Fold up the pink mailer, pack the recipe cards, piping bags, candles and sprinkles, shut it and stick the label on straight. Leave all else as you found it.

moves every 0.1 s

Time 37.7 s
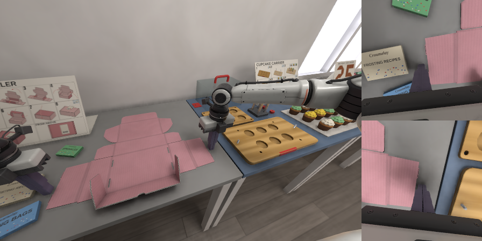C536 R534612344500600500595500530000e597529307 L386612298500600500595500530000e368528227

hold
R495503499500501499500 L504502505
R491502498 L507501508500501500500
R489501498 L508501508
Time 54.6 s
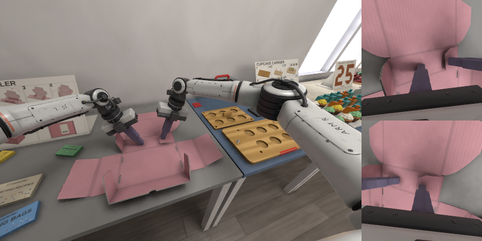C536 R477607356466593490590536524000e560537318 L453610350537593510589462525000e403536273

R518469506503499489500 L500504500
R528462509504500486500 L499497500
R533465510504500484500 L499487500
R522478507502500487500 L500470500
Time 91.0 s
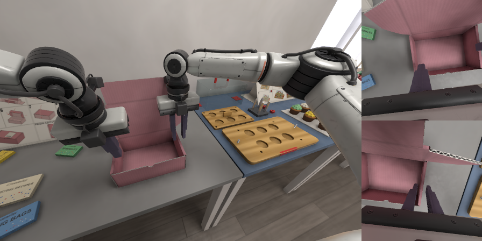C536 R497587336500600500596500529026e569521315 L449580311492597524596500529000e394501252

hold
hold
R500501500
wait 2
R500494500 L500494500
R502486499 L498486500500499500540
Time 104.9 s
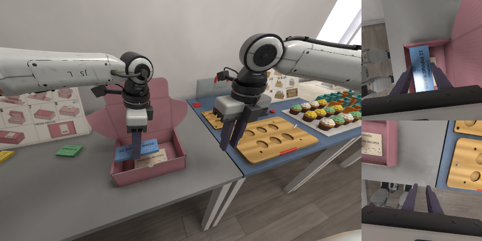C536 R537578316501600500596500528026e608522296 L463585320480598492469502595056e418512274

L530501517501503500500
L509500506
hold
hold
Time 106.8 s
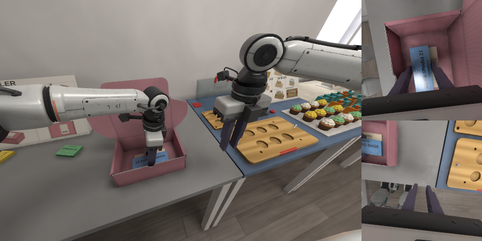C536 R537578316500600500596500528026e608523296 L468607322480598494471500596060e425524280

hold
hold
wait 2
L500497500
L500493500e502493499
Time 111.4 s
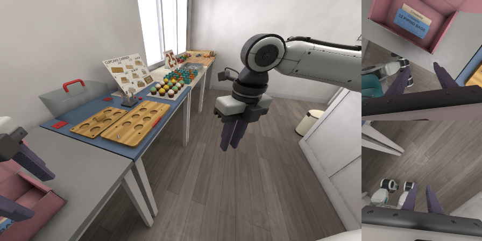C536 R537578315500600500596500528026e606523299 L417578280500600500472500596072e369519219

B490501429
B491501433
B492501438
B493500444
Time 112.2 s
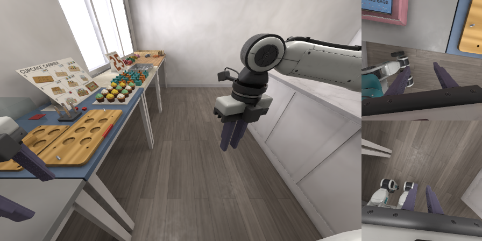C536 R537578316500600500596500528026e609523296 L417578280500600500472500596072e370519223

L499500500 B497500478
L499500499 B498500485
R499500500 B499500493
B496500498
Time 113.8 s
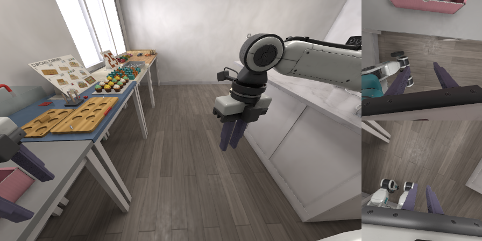C536 R537578316500600500596500528026e608523297 L417578280500600500472500596072e369519224

B496500502
B504500508
B507500516
B509500525
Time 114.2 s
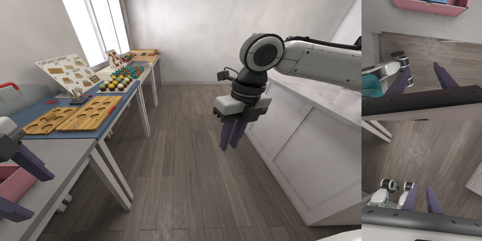C536 R537578316500600500596500528026e609523295 L417578280500600500472500596072e370519223

L499500499 B512501534
L499500499 B515501543
B517501550
R499500500 B519501556
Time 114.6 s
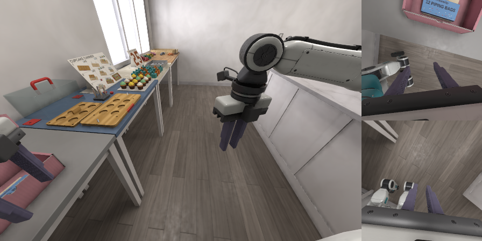C536 R537578316500600499596500528026e610523293 L417578280500600500472500596072e370519224

R499500500 B522501562
R499500501500499500500 B524501568
B525502573
B526502576
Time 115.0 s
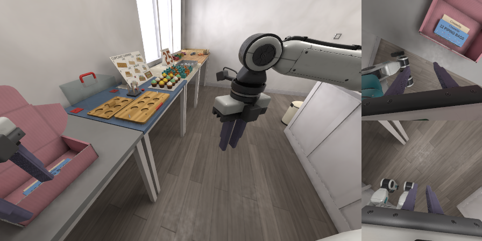C536 R537578316500600499596500529026e611523292 L417578280500600500472500596072e370519224

R499500499 L499500499 B528502578
B528502579
B528502579
B528502579
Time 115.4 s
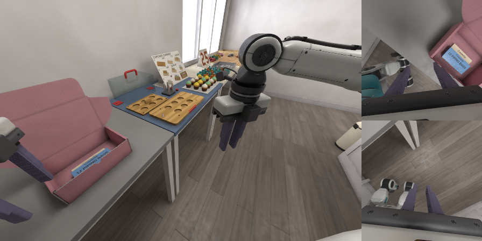C536 R536578316500600499596500529026e608522296 L417578280500600500472500596072e369519222

B527502577
B526502574
B525502570
B523501566
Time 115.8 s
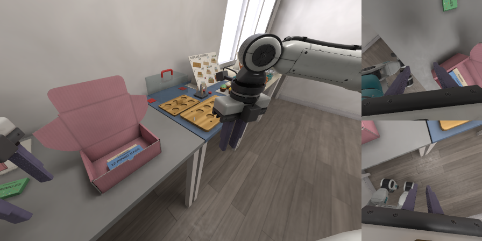C536 R536578316501600499596500529026e610522293 L417578280501600500472500596072e370519224

B521501560
B519501554
B516501546
R501500500 B513501539
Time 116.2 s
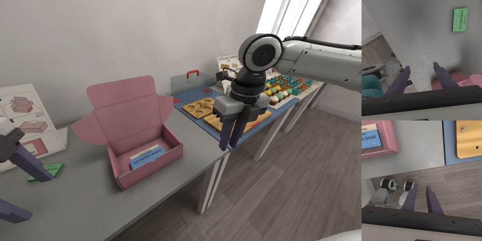C536 R537578316501600499596500529026e609522294 L417578280501600500472500596072e370519223

L501500500 B511500530
B508500522
L501500501 B505500513
R501500499
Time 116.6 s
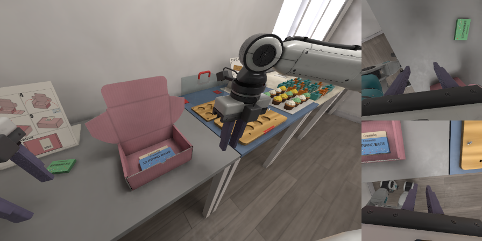C536 R537578316501600499596500529026e608523296 L417578280500600500472500596072e370519222

hold
hold
R500500500500501500500
hold
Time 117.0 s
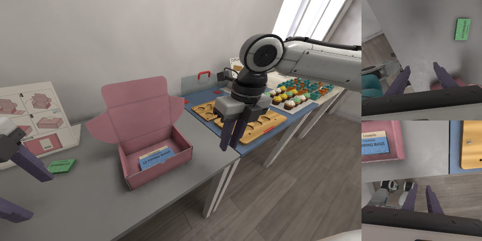C536 R537578316500600499596500528026e608523296 L417578280500600500472500596072e370519222

hold
R500493500 L500493500
R500485502500499500504 L499486500500499500510
R497476509500494500500 L491479501500493500500
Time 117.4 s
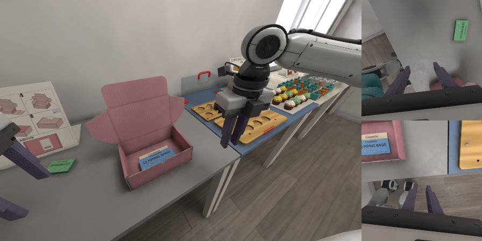C536 R537574316500600499595500530026e608522296 L417574280500600500470500595072e370518222

R494471519500488499500 L483477502501485499500
R491478528499478498500 L479486503501475499500
R489488534499468497500 L478498503501466499500
R488494540499464497500e471494517 L475504504502462499500e497505486
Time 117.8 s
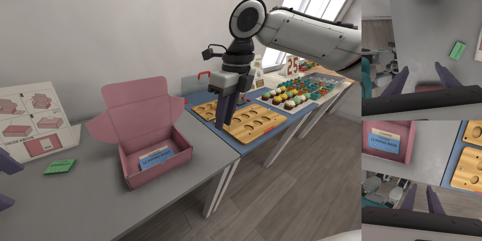C536 R533565330504600498577498564030e599518302 L407569281502600502433499574082e369519218

R487495543499463497500e469487513 L472505504502461499500e496505484
R486495544500463497500e468488512 L471505504502462499500
R486495545501463497500e467494512 L470506504502462500500
R487496545500463497500e464492510 L470506504502462500500
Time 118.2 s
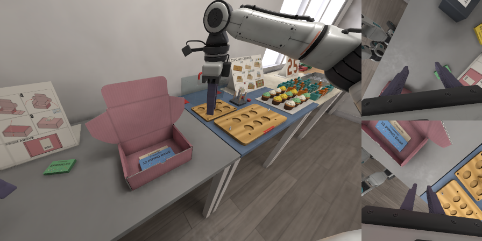C536 R528563346508600499537498593030e584514308 L396571283501600506405499531082e367522212

R487495545500463497500e462491508 L470506504502461499500
R486493546501463498500e460495508 L470506503502461499500
R487495545501464498500e458500508 L471506503502463499500
R488496541501467497500e457502505 L474505504502466500500
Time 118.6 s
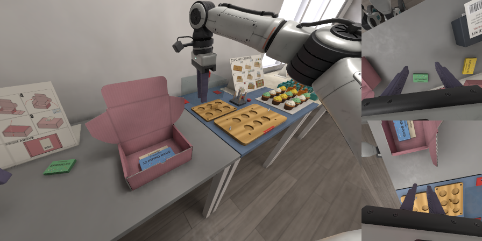C536 R521560368511599503476500597030e566512312 L381574285498600509406502466082e366525208

R489496537501470497500e455503502 L476505503501470500500
R491496530501476498500 L476505503501470499500
R496498516501488499500 L474505503502466499500
L471505503502463499500
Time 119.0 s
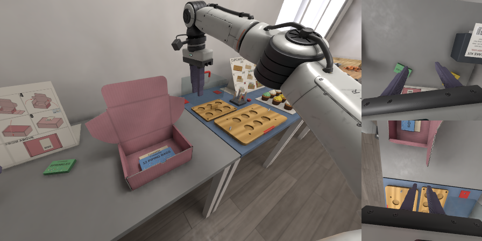C536 R518559377512599506450501587030e549514312 L370576286496599509434504425082e366526207

R501500502502500500500 L471505503502462498500
L471506503502462496500
L471506504503462495500
L471506504503462495500e500500501
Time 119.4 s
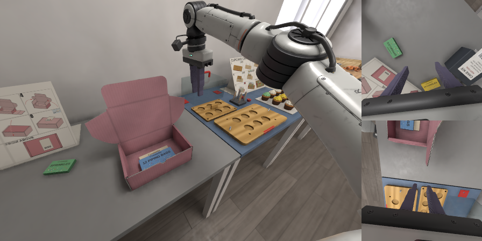C536 R518559378512599507450500587030e550513313 L357579288497599510488510401082e366527208

L471505504503462495500e500499503
L471505504503463495500e500499504
L471506504503463495500e500499506
L471506504503462495500e500499507
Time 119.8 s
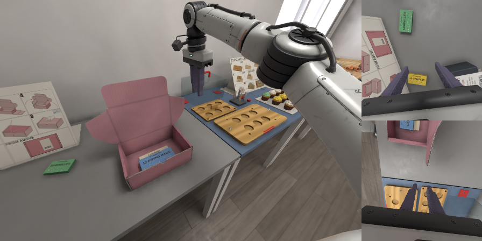C536 R518559378512599507450499587030e550513313 L345581289499599513538512408082e366527209

L471506504503462495500
L471506504503462495500
L471506504503462495500
L470506504503462495500
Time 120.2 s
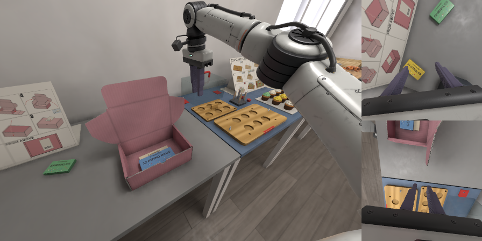C536 R518559378512599507450500587030e550513313 L331584291499599517587509452082e366527213

L470505504503462494500
L470505504503462494500
L470506504503463495500
L475505503502469496500
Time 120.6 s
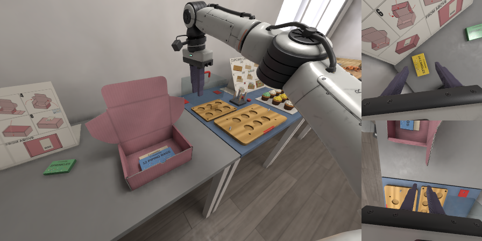C536 R518559378512599507450500587030e550513313 L318587293498598520600501508082e367528221

L486502502501483498500
hold
hold
L500500499
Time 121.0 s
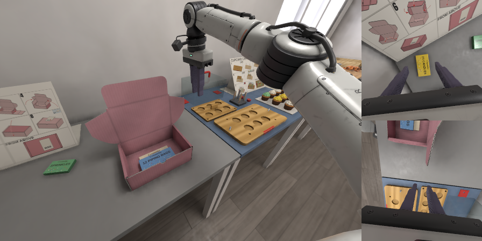C536 R518559378512599507450500587030e550513313 L316587294497598520599500517082e368528224

hold
L500500500
L501508500
L503527501
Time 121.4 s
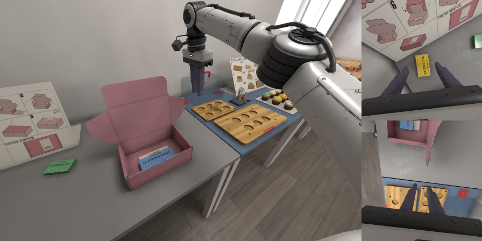C536 R518559378512599507450500587030e550513313 L316588294497598520599500516082e367529223

L503543501e497512494
L502549500e497513497
L502542500500501500460
L501526500
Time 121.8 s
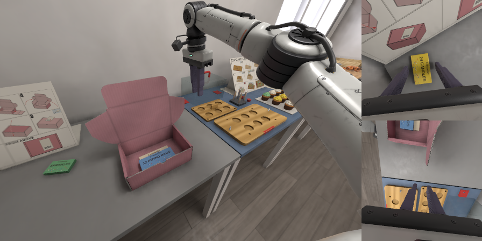C536 R518559378512599507450500587030e550513313 L317608294497598520599500516082e366534222

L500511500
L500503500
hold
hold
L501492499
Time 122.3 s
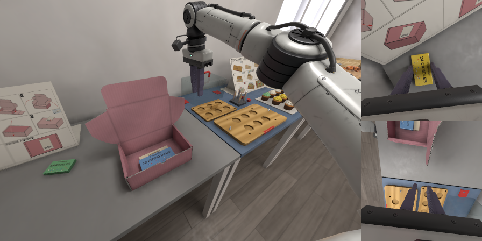C536 R518559378512599507450500587030e550513313 L317610294497598520599500516053e366535222

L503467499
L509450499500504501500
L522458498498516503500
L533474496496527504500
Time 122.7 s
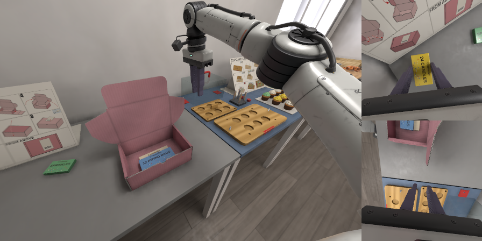C536 R518559378512599507450500587030e550513313 L322594293496598520600503505054e366530217

L540484494495533505500
L545488494495537505500
L548489494495538505500
L549490494495538505500e500497490
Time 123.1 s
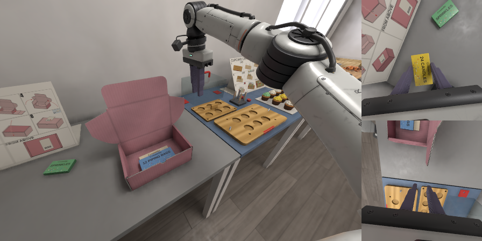C536 R518559378512599507450500587030e550513313 L341588291497599515587510452053e365529209

L549490494495538506500e501494492
L549490493494538506500
L548490494494538505500
L548490495494538505500
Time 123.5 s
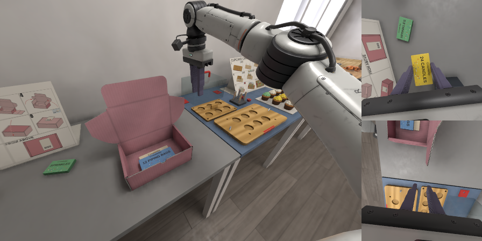C536 R518559378512599507450500587030e550513313 L362583288493599509545512412053e366527207

L548490494495538505500
L548490494495538505500
L548490495494538505500
L548490496494537505500e505483516
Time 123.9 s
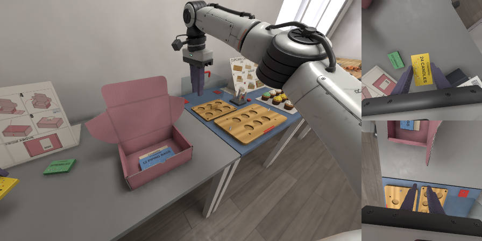C536 R518559378512599507450500587030e550513313 L383578285488599507488506401053e367524210

L548491497495537505500e507480517
L546493500495538505500e508482521
L545496506494538503500
L545500512493537501500
